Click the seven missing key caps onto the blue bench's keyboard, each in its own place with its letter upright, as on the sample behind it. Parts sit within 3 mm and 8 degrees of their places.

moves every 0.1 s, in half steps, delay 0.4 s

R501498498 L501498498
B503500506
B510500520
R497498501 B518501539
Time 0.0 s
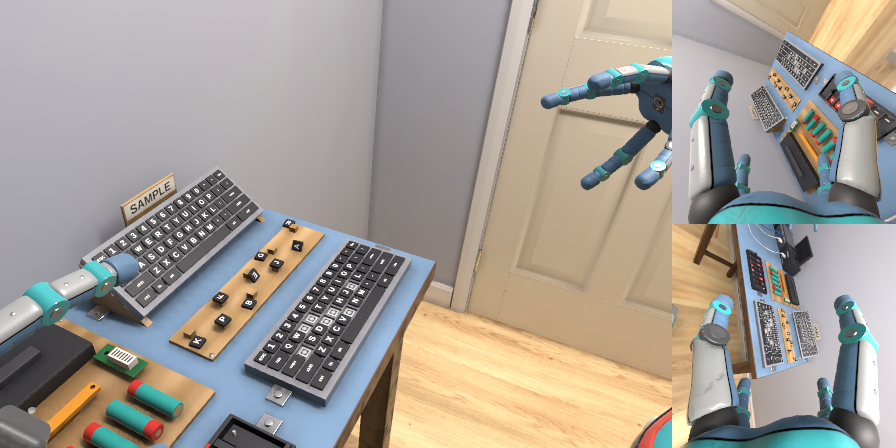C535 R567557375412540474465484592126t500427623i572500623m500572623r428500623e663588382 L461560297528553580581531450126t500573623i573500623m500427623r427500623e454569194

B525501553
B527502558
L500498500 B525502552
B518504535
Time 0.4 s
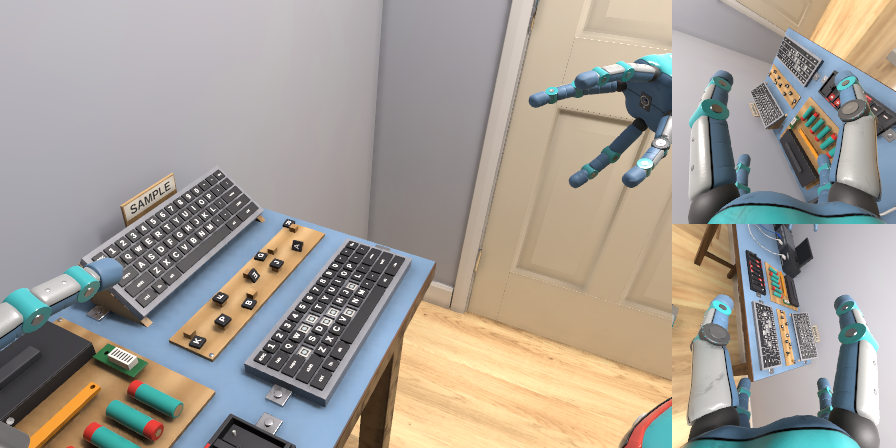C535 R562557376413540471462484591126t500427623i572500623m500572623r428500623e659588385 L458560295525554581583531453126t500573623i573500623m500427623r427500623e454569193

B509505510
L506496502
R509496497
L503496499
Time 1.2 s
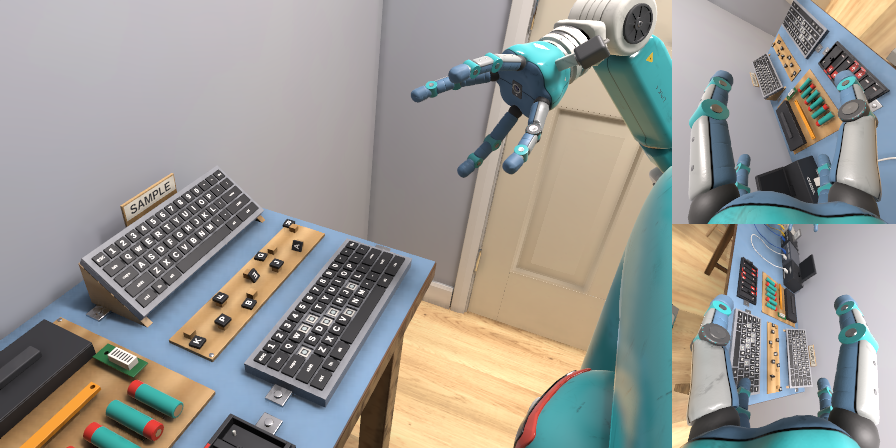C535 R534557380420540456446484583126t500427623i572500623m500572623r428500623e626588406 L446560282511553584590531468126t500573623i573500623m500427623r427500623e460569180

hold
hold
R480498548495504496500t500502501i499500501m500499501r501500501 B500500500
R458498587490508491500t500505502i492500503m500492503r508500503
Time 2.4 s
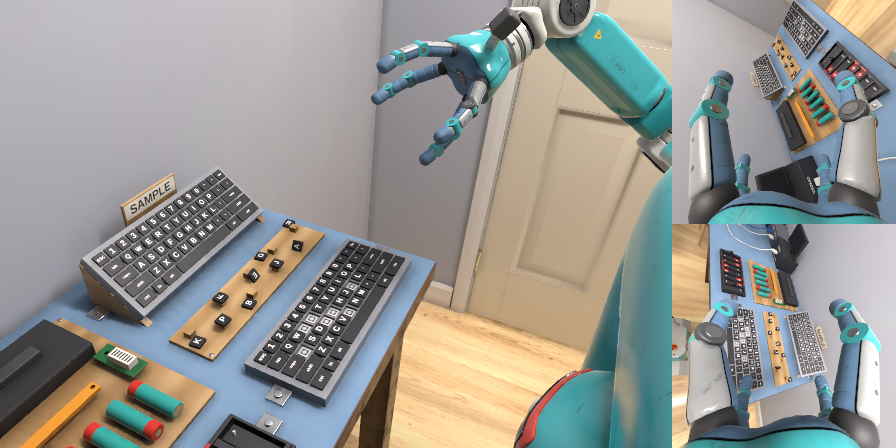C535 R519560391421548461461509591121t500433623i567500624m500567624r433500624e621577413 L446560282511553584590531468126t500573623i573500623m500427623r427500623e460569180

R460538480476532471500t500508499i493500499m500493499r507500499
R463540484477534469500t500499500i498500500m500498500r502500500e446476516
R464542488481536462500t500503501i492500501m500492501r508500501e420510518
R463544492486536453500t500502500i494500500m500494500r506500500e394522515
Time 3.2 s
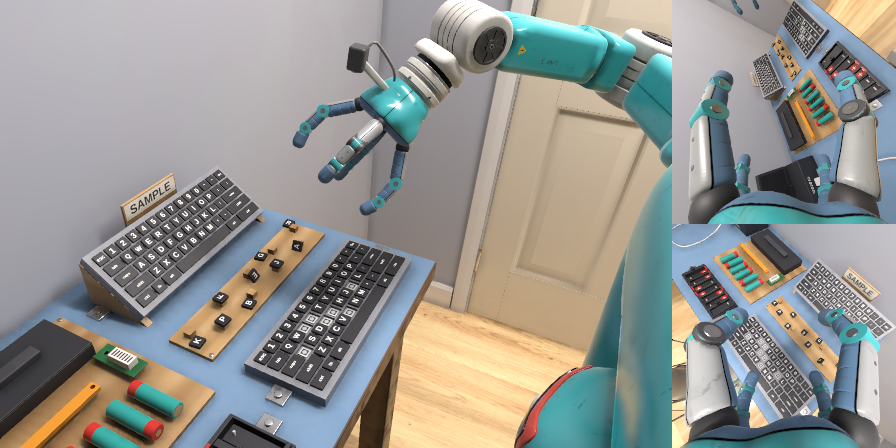C535 R498578384437574477524547585093t500446624i551500624m500551624r449500624e596557423 L446560282511554584590531468126t500573623i573500623m500427623r427500623e460569180

R461544504499546453500t500511500i495500500m500495500r505500500
R463542505502546456500t500511500i491500500m500491500r509500500
R469534504503542459500t500505500i495500500m500495500r505500500
R478528503504538463500t500505500i495500500m500495500r505500500
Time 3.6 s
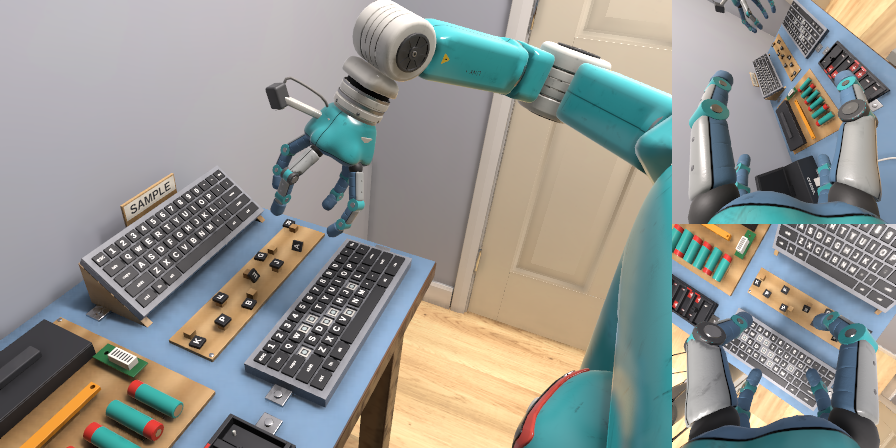C535 R490588385459590487561537570086t500449623i548500623m500548623r452500623e577560423 L446560282511554584590531468126t500573623i573500623m500427623r427500623e460569180

R485520501504530474500t500505500i495500500m500495500r505500500
R489514501504522482500t500505500i495500500m500495500r505500500e466492482
R496506501503512491500t500504500i495500500m500495500r505500500e484488492
Rt500503499i495500499m500495499r505500499
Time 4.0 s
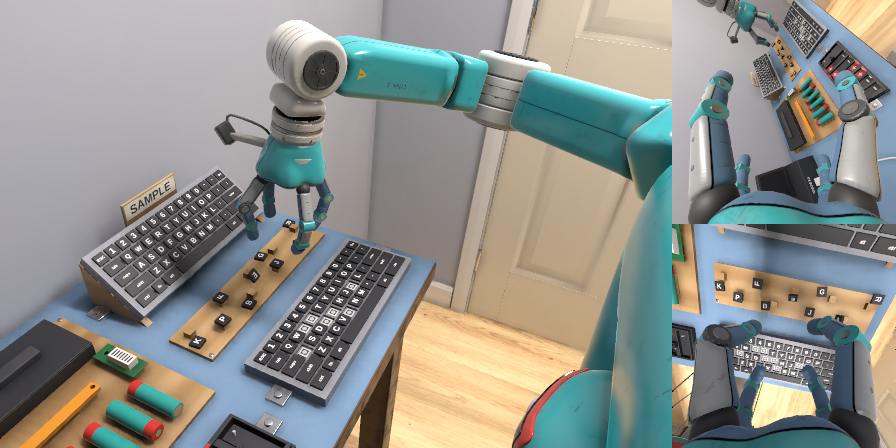C535 R483598386492600498590509542067t500461623i540500623m500540623r460500623e552560415 L445560282511554584590531468126t500573623i573500623m500427623r427500623e460569180

R502496501t500507499i490500498m500490498r510500498
Rt500500501i499500500m500499500r501500500
Rt500498501
hold
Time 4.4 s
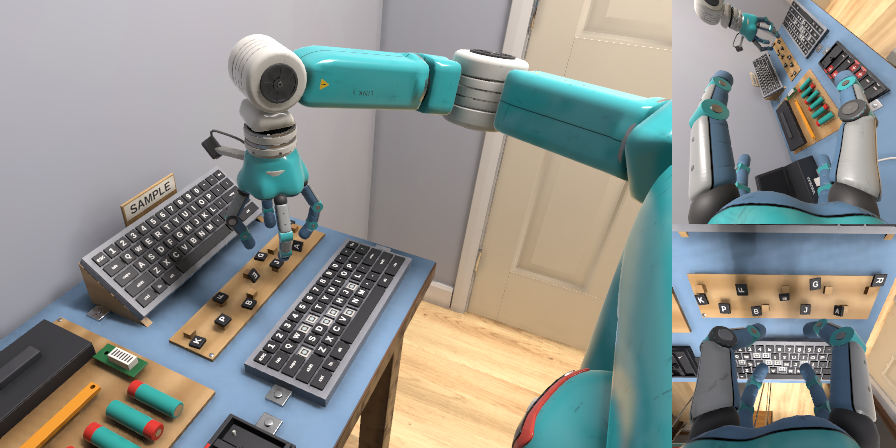C535 R481600386500600500595500532055t500466623i535500623m500535623r465500623e548559413 L445560282511554584590531468126t500573623i573500623m500427623r427500623e460569180

R503496499
hold
R503496499
hold
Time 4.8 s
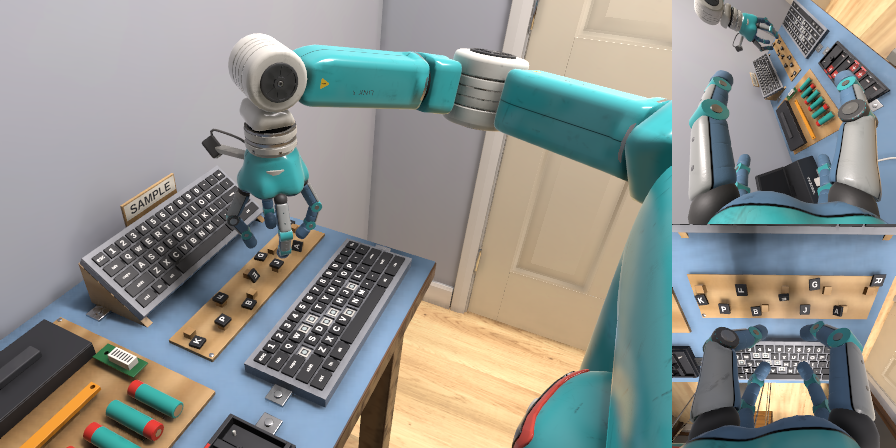C535 R481600387500600500595500533053t500467623i533500623m500533623r467500623e548559413 L445560282511553584590531468126t500573623i573500623m500427623r427500623e460569180

hold
R494504511500512500500t500509500i492500500m500492500r508500500
R487512525500526500500t500513500i488500500m500488500r512500500
R481526538500540500500t500513500i488500500m500488500r512500500
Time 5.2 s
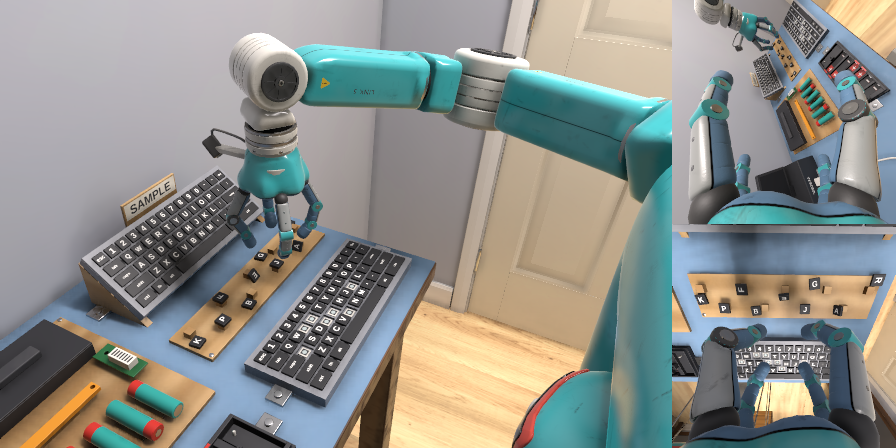C535 R481600387500600500595500533054t500466623i533500623m500533623r467500623e548559413 L445560282511554584590531468126t500573623i573500623m500427623r427500623e460569180

R479534546500550500500t500507500i488500500m500488500r512500500
R476534547500554500500t500506500i495500500m500495500r505500500
R480528542500552500500i495500500m500495500r505500500
R485520533500542500500t500505498i495500498m500495498r505500498
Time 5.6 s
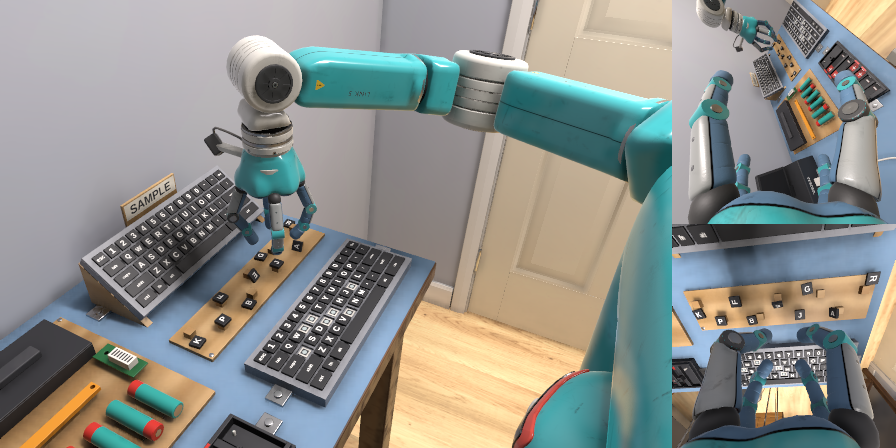C535 R479602390500600500598500520037t500476624i526500623m500526623r474500623e548559412 L445560282511554584590531468126t500573623i573500623m500427623r427500623e460569180

R491512522500528500500t500502500i497500500m500497500r503500500
R494504511502514501500i499500500m500499500r501500500
hold
hold
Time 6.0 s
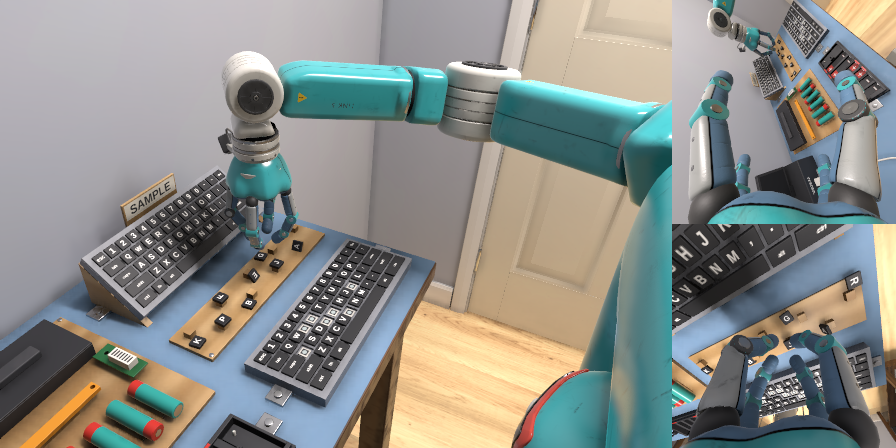C535 R474610401500600500598500478020t500484623i517500623m500517623r483500623e546563411 L445560282511554584590531468126t500573623i573500623m500427623r427500623e460569180

hold
hold
R499516504500502500500
R495534509
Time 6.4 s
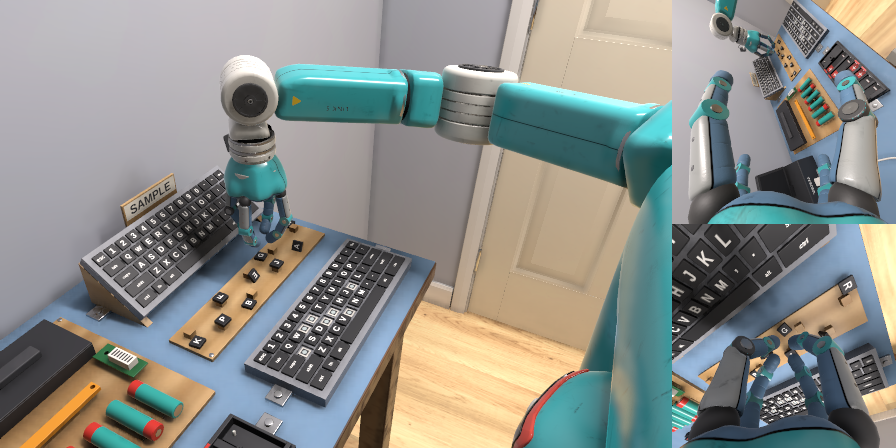C535 R473611402500600500596500472018t500485624i516500623m500516623r484500623e545563410 L445560282511554584590531468126t500573623i573500623m500427623r427500623e460569180

R496540507
R499532502
R503522499
R503512499
hold
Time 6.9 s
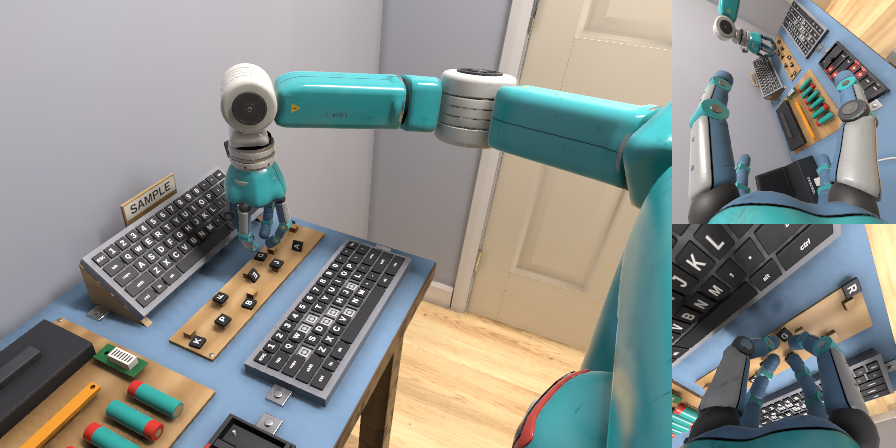C535 R473616403500600500596500471018t500485624i516500623m500516623r484500623e545565410 L445560282511554584590531468126t500573623i573500623m500427623r427500623e460569180

hold
Rt500505499i496500500m500496500r504500500
Rt500506499
Rt500506500i495500500m500495500r505500500
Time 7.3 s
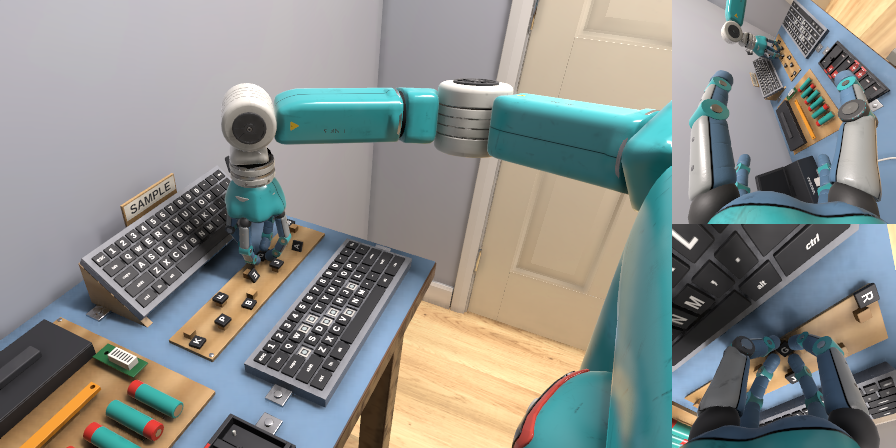C535 R473620403500600500596500471018t500485624i515500623m500516623r484500623e545567409 L446560282511554584590531468126t500573623i573500623m500427623r427500623e460569180

Rt500499500i497500500m500500499r505500500
Rt500502498i497500498m500496498r503500498
Rt500506497i492500496m500491496r507500496
Rt500507496i491500495m500491496r508500495
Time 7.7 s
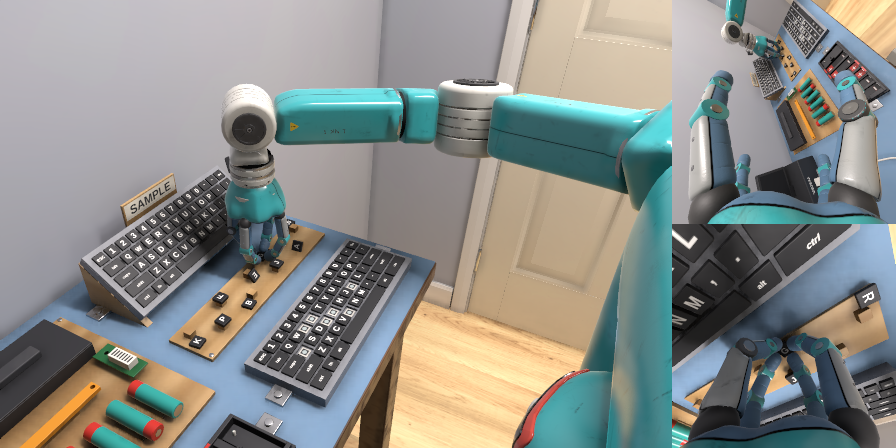C535 R473620403500600501596500471012t500489624i513500624m500514624r487500623e545567409 L446560282511553584590531468126t500573623i573500623m500427623r427500623e460569180

R502496501t500506497r507500496
R502498501m500494497r506500497
R502494501i494500497m500494497
R501490498
R501484498
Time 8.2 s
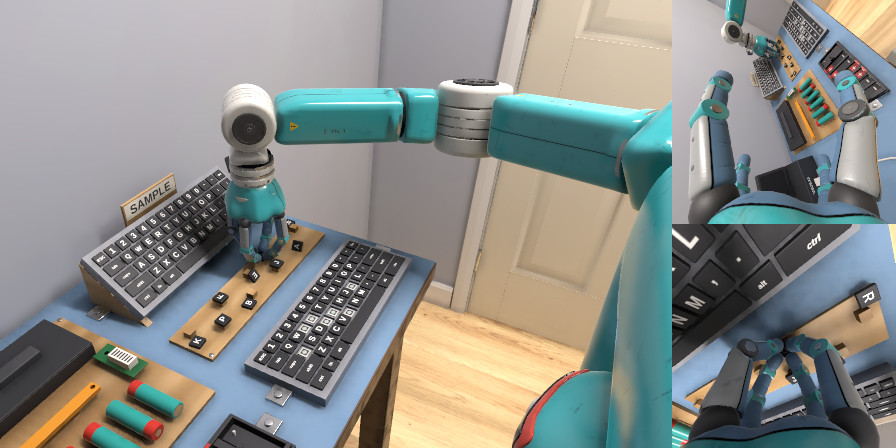C535 R472620403500600500596500471004t500492621i510500622m500510622r491500622e545567409 L446560282511553584590531468126t500573623i573500623m500427623r427500623e460569180

R503478499
R502476501
R502478501
R501484498
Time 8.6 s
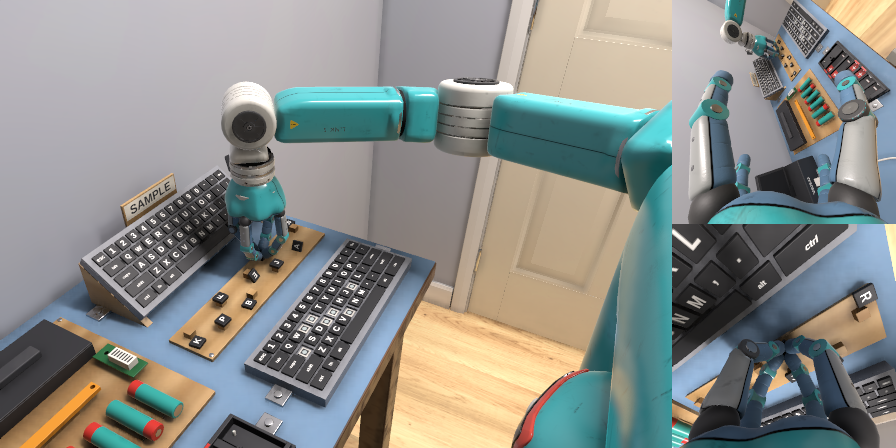C535 R472619403500600500596500471004t500492621i510500622m500510622r491500622e545566409 L445560282511554584590531468126t500573623i573500623m500427623r427500623e460569180

R501492498
hold
hold
R516494484500504500500t500504498i492500496m500492496r508500496
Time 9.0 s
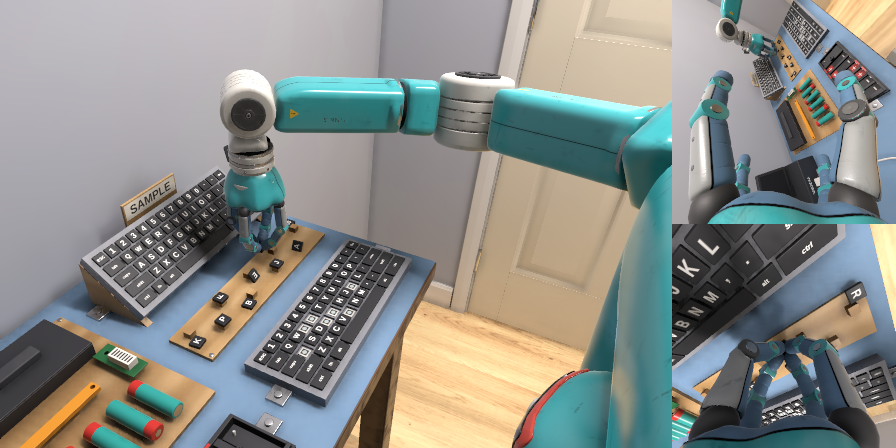C535 R473615404500600500596500471004t500492621i510500622m500510622r491500622e545564410 L445560282511553584590531468126t500573623i573500623m500427623r427500623e460569180

R533490465500506500500
R551488447500508500500
R564490435500510500500
R571492425500512500500e539516517
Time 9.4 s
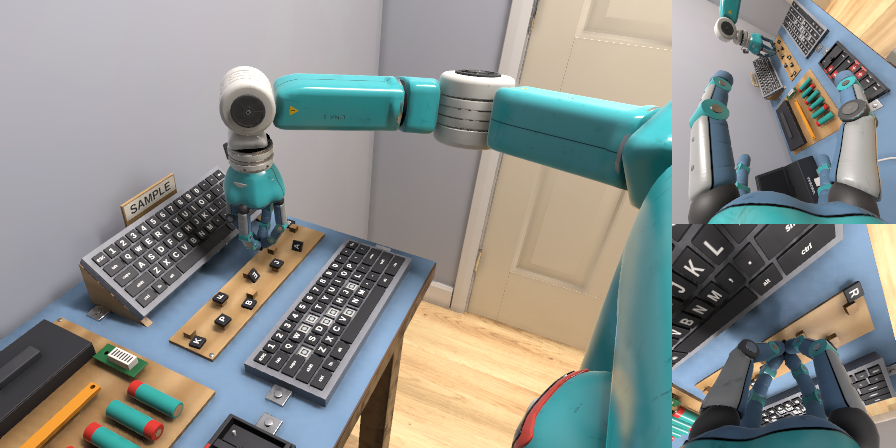C535 R473615403500600500596500471004t500492621i510500622m500510622r491500622e545565410 L445560282511554584590531468126t500573623i573500623m500427623r427500623e460569180

R575496420498512499500e534520511
R569500426499512497500
R559502437501510498500
R542504455500508500500
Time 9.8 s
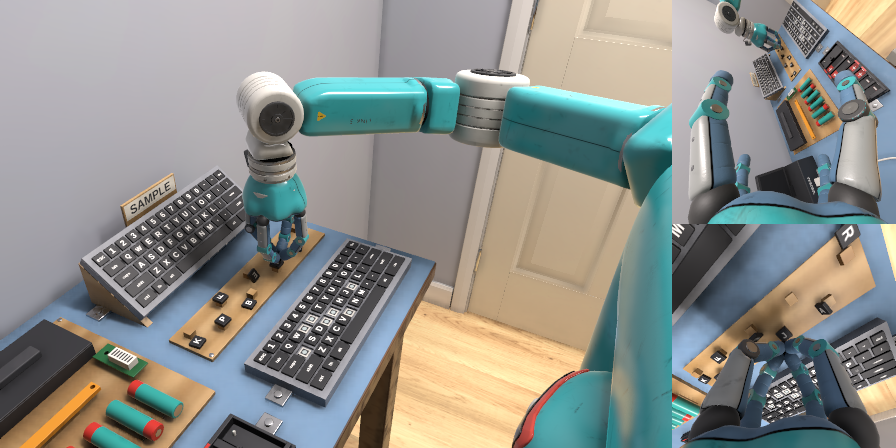C535 R484613391500600501594501465004t500492621i510500622m500510622r491500622e553566414 L445560282511553584590531468126t500573623i573500623m500427623r427500623e460569180

R528504471500506500500
R514502484
hold
R501498498498500499500
